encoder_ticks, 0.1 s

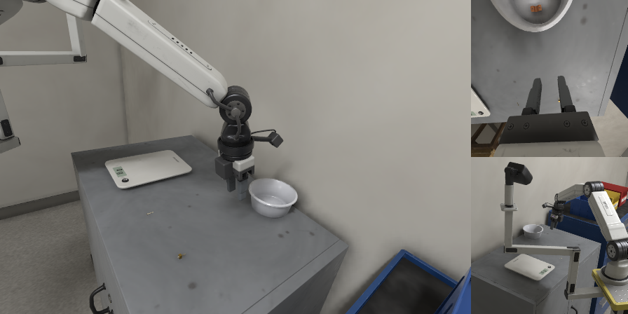R joints -12 49 72 6 51 -36, 686 140 106, 12 11 -99, 71 -71 0, 26. Camera 702 -290 389, -6 90 -43, 99 12 11
1910,2606,2869,2119,2629,1633,26

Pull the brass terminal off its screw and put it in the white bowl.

1944,2549,2977,2095,2620,1605,22
